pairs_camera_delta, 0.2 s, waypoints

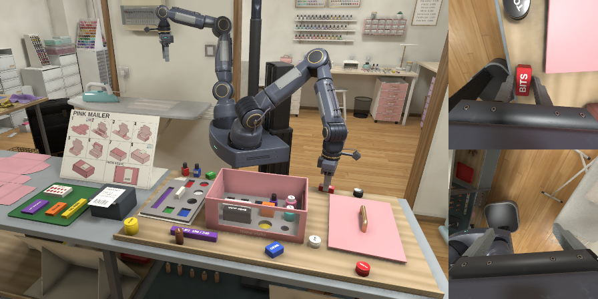R -313 -491 1686, 0 92 40, -27 -38 88, 110. L 403 142 1235, 0 92 40, -44 36 -82, 36. Base. Camera 655, 0 -92 -40

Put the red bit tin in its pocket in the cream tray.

R: position x=+0 y=+0 z=+0 | L: position x=+0 y=+0 z=+0 rotation rx=+0.0 ry=+0.0 rz=-0.1 grip=-36 | base forward=+0 left=+0 turn_left=+0.0
